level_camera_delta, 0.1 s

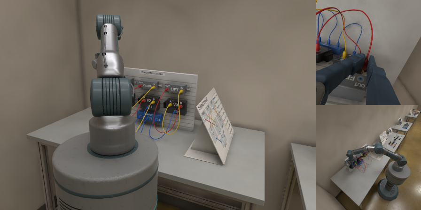R -283 334 1421, 0 100 0, -92 0 40, 11. Base. Camera 593, 1 31 95, 100 -3 0

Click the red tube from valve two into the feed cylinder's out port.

R501500503500499500497 B500500500
